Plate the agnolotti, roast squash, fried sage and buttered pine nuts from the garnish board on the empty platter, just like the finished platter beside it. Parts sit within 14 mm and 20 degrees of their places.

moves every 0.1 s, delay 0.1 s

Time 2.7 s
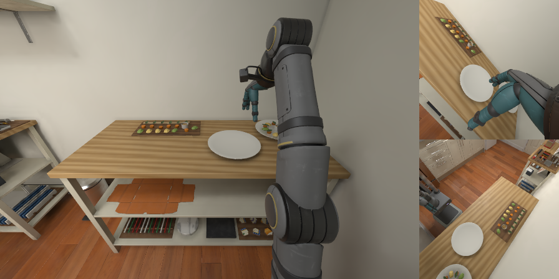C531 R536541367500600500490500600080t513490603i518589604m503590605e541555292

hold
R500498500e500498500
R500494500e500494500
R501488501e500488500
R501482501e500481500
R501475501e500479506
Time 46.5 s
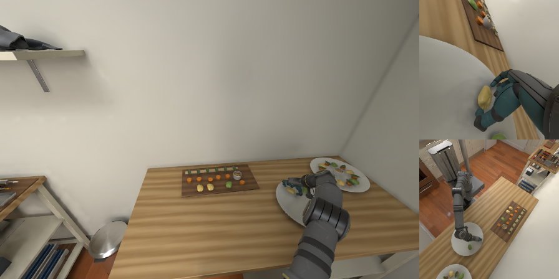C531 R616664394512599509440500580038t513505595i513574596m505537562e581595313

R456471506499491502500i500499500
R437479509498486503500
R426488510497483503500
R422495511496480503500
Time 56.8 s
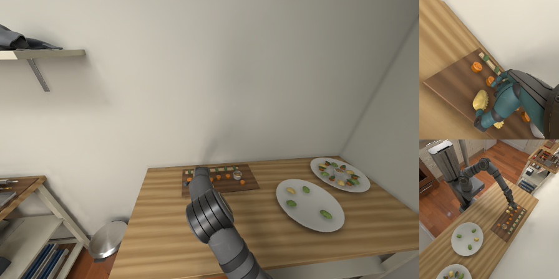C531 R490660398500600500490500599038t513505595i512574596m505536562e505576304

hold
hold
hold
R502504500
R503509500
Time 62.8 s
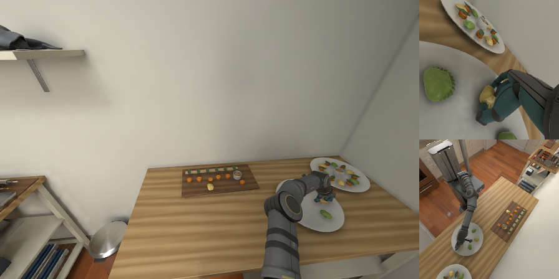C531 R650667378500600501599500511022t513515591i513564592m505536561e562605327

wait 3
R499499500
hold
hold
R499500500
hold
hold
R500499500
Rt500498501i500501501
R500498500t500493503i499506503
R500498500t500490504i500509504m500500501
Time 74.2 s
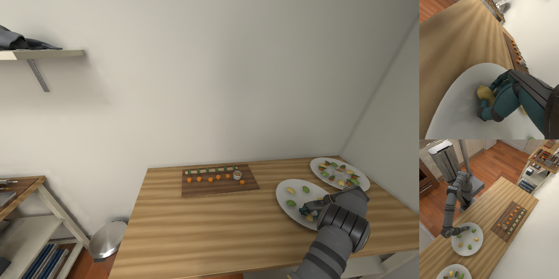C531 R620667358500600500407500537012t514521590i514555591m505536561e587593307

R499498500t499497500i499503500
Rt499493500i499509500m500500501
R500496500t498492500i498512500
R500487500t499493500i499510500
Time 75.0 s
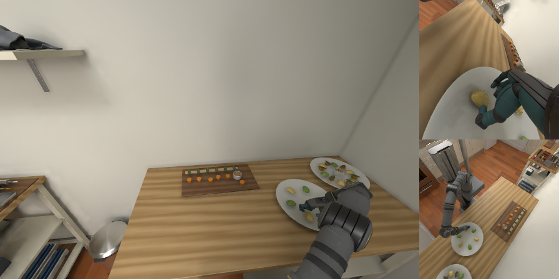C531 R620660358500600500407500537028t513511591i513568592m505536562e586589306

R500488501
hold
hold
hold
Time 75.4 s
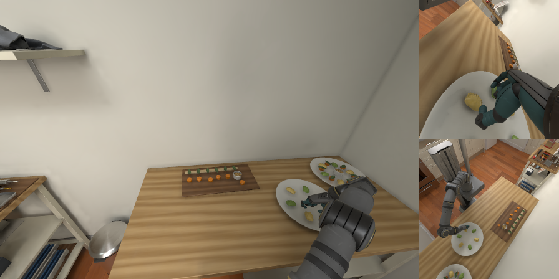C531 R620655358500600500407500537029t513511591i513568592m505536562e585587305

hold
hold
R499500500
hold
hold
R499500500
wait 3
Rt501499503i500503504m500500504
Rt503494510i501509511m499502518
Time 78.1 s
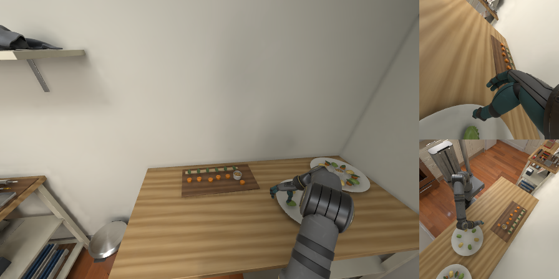C531 R586653374501600500410501543054t513505605i518572605m503573605e570574308

R423499537500508501500t500499500i500500501
R423499537500507501500t500501500i500499501
R422500538500507501500t500504500i500499500m500499500
R423500538500507500500
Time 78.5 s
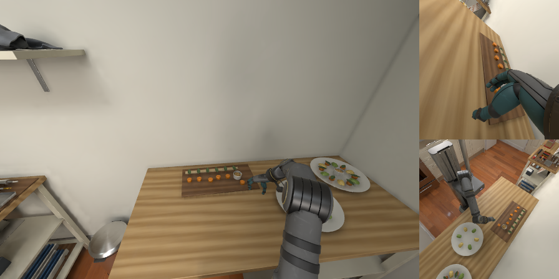C531 R560653386500600500414500551053t513505605i518571606m503571605e559571310

R423500538500507500500
R423499537501507500500t500498500i500501500m500501500
R423500537501507500500t500500499i500502500
R425501536501507500500
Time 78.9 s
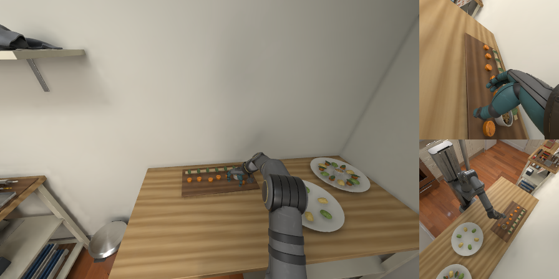C531 R534653399500600499418501558051t513506605i518570605m503571606e549573315

R428504535501506500500
R439507529
R453510523501502501500
R471511515
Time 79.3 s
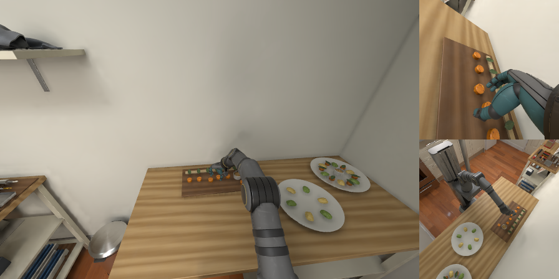C531 R511654410501600499422501562052t513507604i518571605m503572605e538581321

R484509509
R494506504
R498503501500500500500
hold
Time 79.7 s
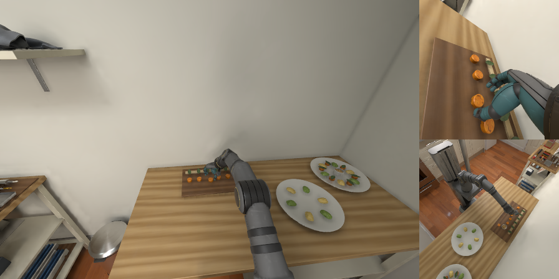C531 R505657413500600500422500563052t513507604i518571605m503572605e534587324

hold
R501499500
hold
R501502500t500507500i500495500m500494500
R502507499t500512500i500489500m500489500
R502512499t500513500i500488500m500488500
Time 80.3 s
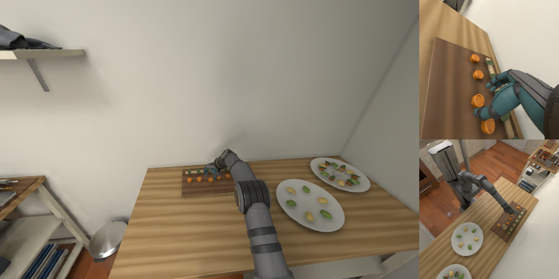C531 R505658413500600500422500563046t513510604i518569605m503569606e534587324

R502513499t500511500i500488500m500488500
R501512499t500501500i500498500m500499500
R501508500t500501499i500498499m500499499
R500505500501501500500t500498500i500499500m500499500
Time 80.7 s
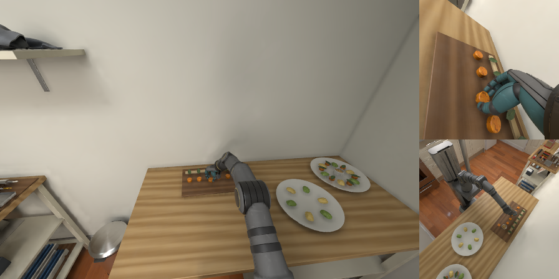C531 R505662412500600500422500563026t513520604i518558606m503559606e535589325

Rt500502500i500496500m500496500
Rm500497500
hold
Rt500503499i500497499m500498499
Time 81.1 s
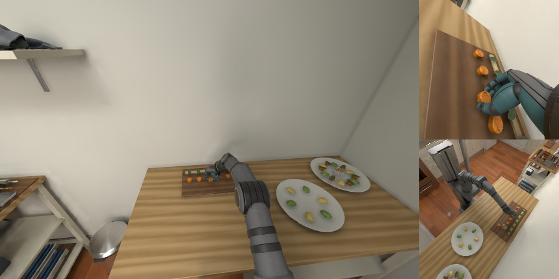C531 R505663412500600500423500564024t513520604i518556606m503556605e535589325

hold
Rt500503500
Rm500499500
R501498500
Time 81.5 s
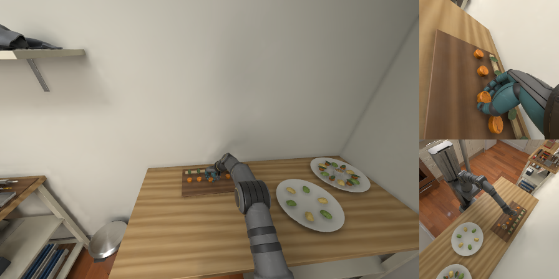C531 R505663412500600500423500564023t513520604i518555605m503555605e535589325

R501496500
R501490500
R502480500
R512473497e501484493
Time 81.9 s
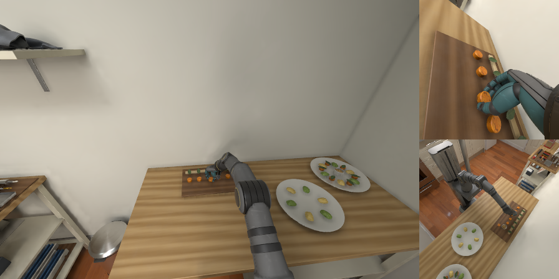C531 R505661412500600500423500564023t512520605i518555605m503555605e535588325

R531469492500501500500
R551473486500503500500
R566482482499504500500
R573490480499505500500
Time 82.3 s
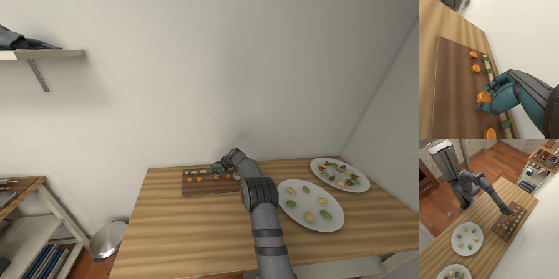C531 R516652410500600501424500565023t512520605i518555605m503555605e537581321

R576496480499506500500
R577499480500507500500
R577500479500507500500
R577500479500507500500
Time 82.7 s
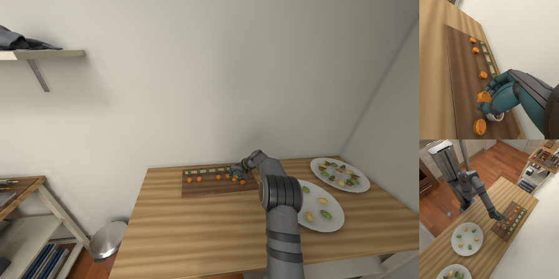C531 R541651403500600500429500570023t512520605i518555605m503555605e548574316

R577500479500506500500
R577499480499506500500e525502493
R577500480499506500500e525506495
R577500480500506500500
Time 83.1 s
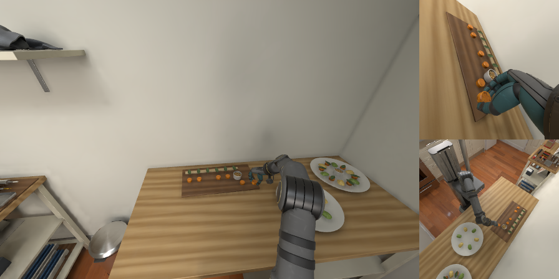C531 R567651396500600500434500575023t512520605i518555605m503555605e557573313

R577500480500507499500
R577503480500506499500
R574508480500506500500
R564516483500504500500
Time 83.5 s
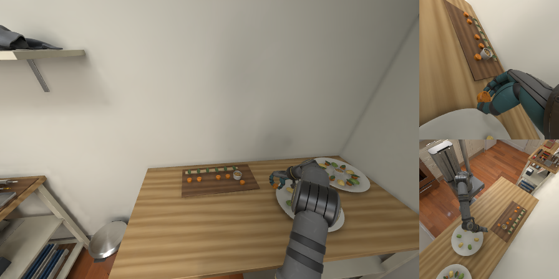C531 R593651390500600500440500580023t512520605i518555605m503555605e567576312

R547525487
R528527493
R513525496
R505518499
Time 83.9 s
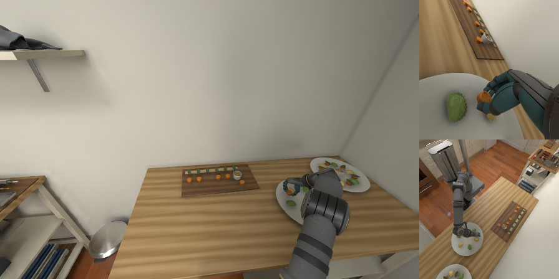C531 R608659386500600500442500581023t512520605i518555605m503555605e576585312

R501512500
R500507500
hold
hold
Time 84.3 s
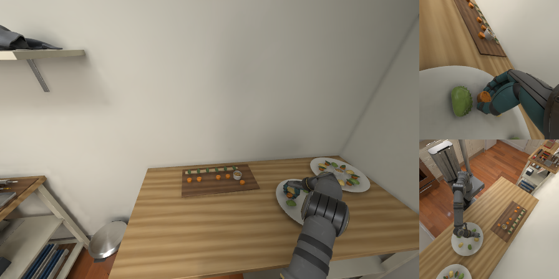C531 R609663386500600500442500581023t512520605i518555605m503555605e578588312

hold
Rt501503499i500499500
R500499501t500501500
Rt500499500i500501500m500501500
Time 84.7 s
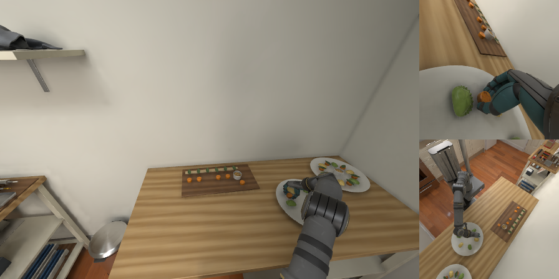C531 R609663386500600500442500582023t513520604i518556605m503555605e578588312

R499497500t500498500i500501500m500502500
R499488500t500498500i500502500m500503500
R495478501500501500500t500497500i500503500m500503500
R478472505t500495500i500506500m500507500
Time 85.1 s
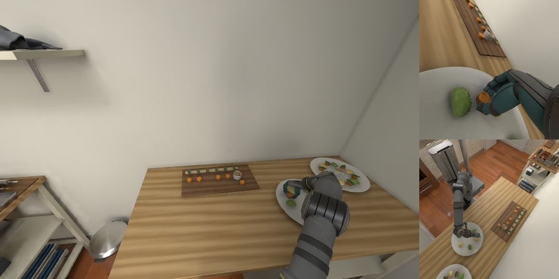C531 R609661386500600500442500582027t512518605i518557605m503557605e577587312

R456474509500501500500t500490500i500511500m500512500
R437482513500502500500t500490500i500512500m500512500
R427490515500503500500t500493500e460468498
R422496515499504500500
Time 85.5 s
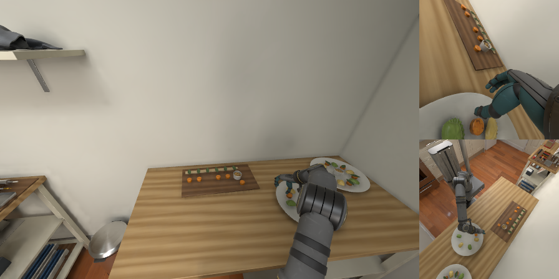C531 R595653389500600501444500583047t512509605i518569605m503569605e570578311

R421499515499505500500
R421499515500505500500
R422499516500505500500
R422499516500505500500
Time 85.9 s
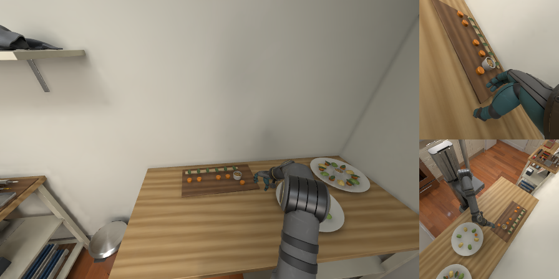C531 R568653394500600500449500586052t512507605i518571605m503571605e557570310

R422500516500505500500
R421500515500505501500
R421500516500505501500
R422500516500505500500
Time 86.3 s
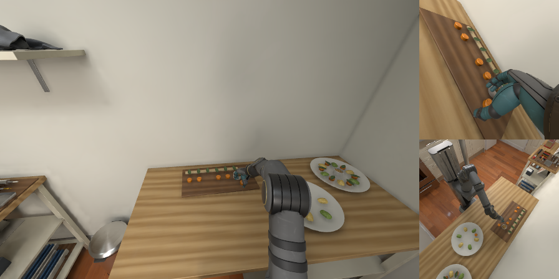C531 R542653399500600500454500589052t512507605i518571605m503571605e546567310

R422500516500505500500
R421499516500505500500
R422499516501505500500
R422499515501505500500
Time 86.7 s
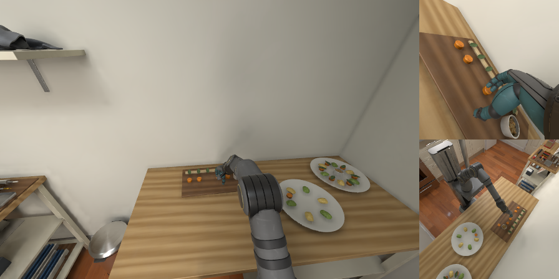C531 R515653404500600499459501591052t512507605i518571605m503571605e533570312

R422500515501505500500
R425502515500504501500e452534504
R429504514500503501500e458539506
R441507512
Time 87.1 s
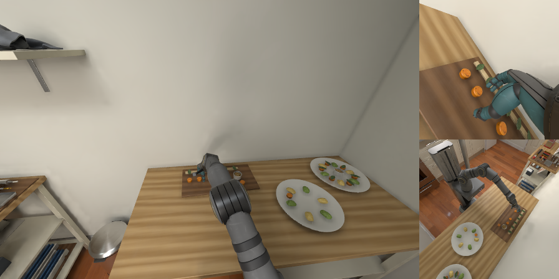C531 R490653409500600499464501593052t512507605i518571605m503571605e517578314

R455510508
R473510505
R486509503
R494505501
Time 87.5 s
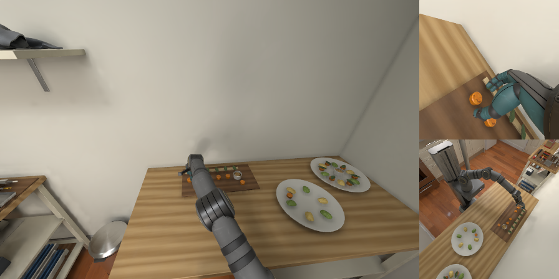C531 R475656412500600499465501594052t512507605i518571605m503571605e508589316

hold
R500500500
hold
hold
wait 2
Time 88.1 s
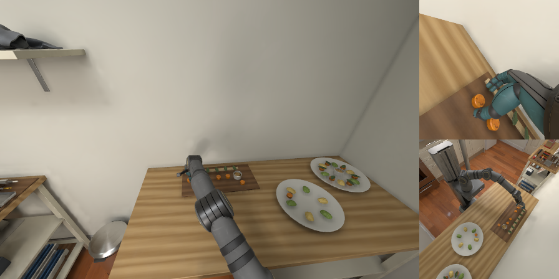C531 R474658412500600500465500594052t512507605i518571605m503571605e508591316

R502499500
hold
R502499500
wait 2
R501505500t500505500i500494500m500494500
R501510500t500511500i500489500m500489500
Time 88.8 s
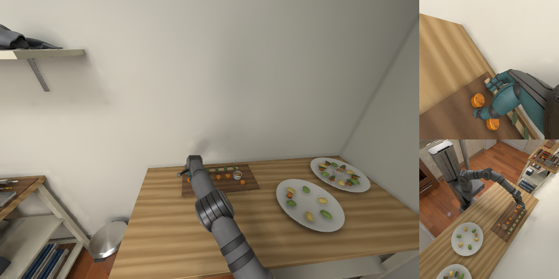C531 R474657412500600500465500594052t512507605i518571605m503571605e508591316

R501514500t500512500i500488500m500488500
R501513500501500499500t500511500i500488500m500488500
R501510500t500506500i500495500m500495500
R501506500t500504500i500496500m500496500
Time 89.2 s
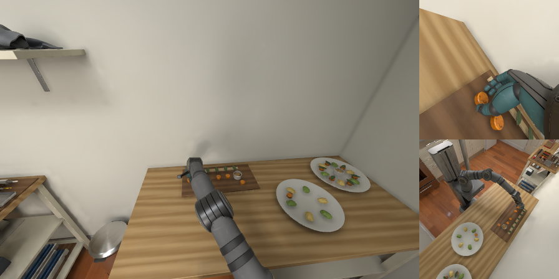C531 R474661412500600500465500594028t512518605i518559605m503559605e508592317

Rt500501500m500499500
Rt501502499i500497499
Rt501504499i500496499m500498499
hold
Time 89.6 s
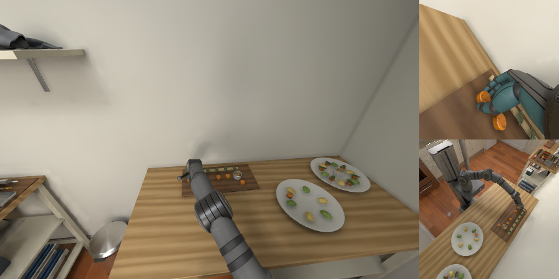C531 R474663412501600500465500594024t512520605i518556606m503556605e507593317

hold
hold
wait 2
R501498499
R501494499
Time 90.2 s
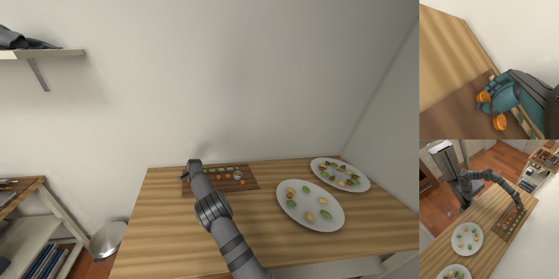C531 R474663412501600500465500594023t513520605i518556605m503555605e507593317

R503484499
R508474498
R528472491
R550476482500501501500
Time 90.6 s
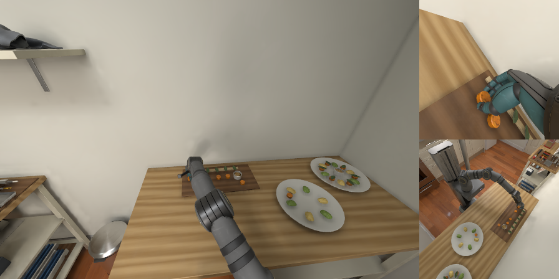C531 R475658412501600501465500594022t513520605i518555605m503555605e508590316

R569484475500502501500
R577491471499503500500
R580497470499504499500
R581499469499505499500
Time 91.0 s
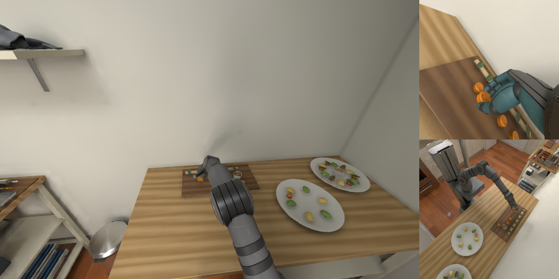C531 R497653404500600501467499594022t513520605i518555605m503555605e517574311

R582500470499505500500e542471483
R581500470500505500500
R581500470500504500500
R581500470499504500500
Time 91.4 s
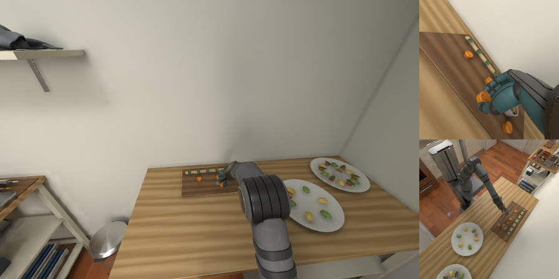C531 R524653394500600501473499596022t513520605i518555605m503555605e532564305

R582500470499505500500
R581500470499505500500
R581500470500505500500
R581500470500504500500
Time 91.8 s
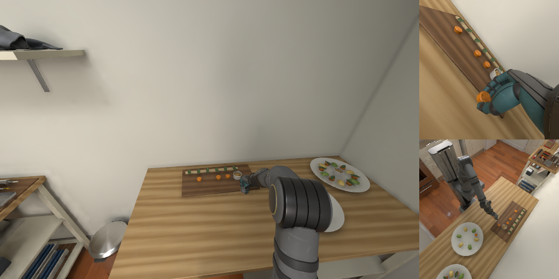C531 R552653384500600500478500598022t513520605i518555605m503555605e545559299

R581500471500504499500
R580500471499504499500
R580500471499505500500e521505498
R581500470500505500500e522507501
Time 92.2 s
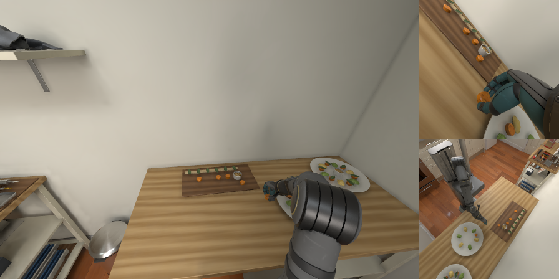C531 R579653374500600500483500599022t513520605i518555605m503555605e554558295

R581500470500505500500e525510502
R581500470500505499500
R581502470500504499500t499504499m500499500
R578505471500504500500
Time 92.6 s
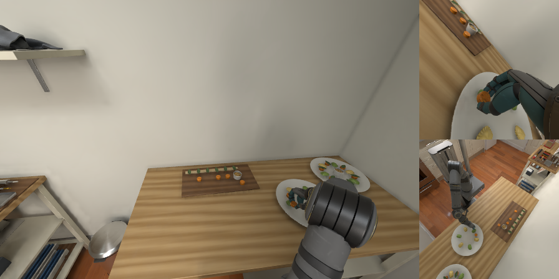C531 R606653364500600500489500599022t513520605i518555605m503555605e563561296

R567513475
R553520480
R532524488
R516522495
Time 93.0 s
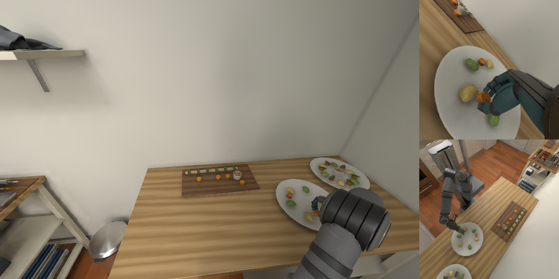C531 R628657356500600500491500600022t512520604i518555605m503555605e574569298

R504517499
R500511501
hold
hold
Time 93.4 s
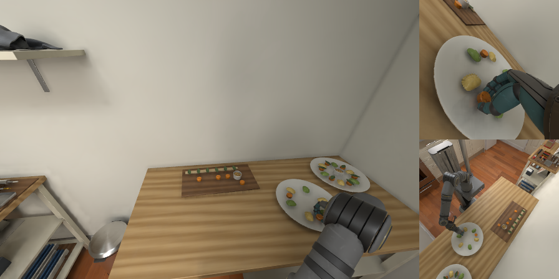C531 R630663356500600500491500600022t512520604i518555605m503555605e578573299

Rt501504500
R500500500
hold
hold
hold
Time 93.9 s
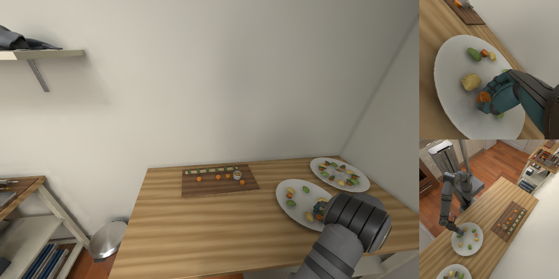C531 R630663356500600500491500600022t512520605i518555605m503555605e579573299

hold
R499501500
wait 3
R499500501t501502500i500499500
Rt500501500i500500501m500499500
Rt500499500i500501500m500501500
R499498500t500498500i500502500m500502500
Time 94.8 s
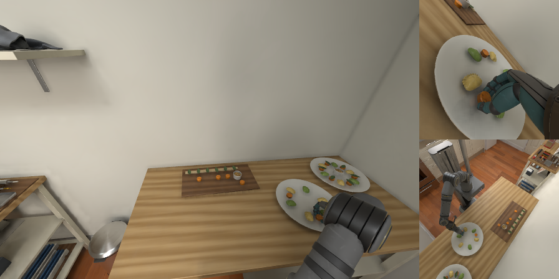C531 R630663356500600500491500600023t512520605i518556606m503555605e578573299

R499488500t500497500i500503499m500503500
R495477502t500497500i500503500m500504500
R478472510t500493500i500508500m500509500
R458475518500501500500t501489499i500513500m500514500
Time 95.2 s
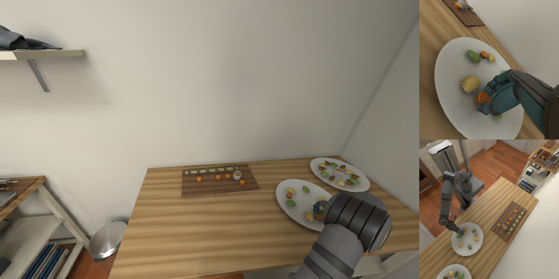C531 R630660356500600500491500600028t512517605i518558605m503558605e577571298

R440483526500502500500
R430491530499503500500
R427496531499504500500t500498500
R425499531500504500500
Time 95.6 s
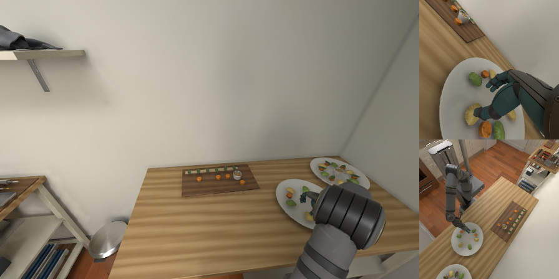C531 R613654363500600500494500600051t513508604i518570605m503571605e567563296

R425499531500504500500
R425499531500504500500
R425499531500504500500
R425500531500504500500
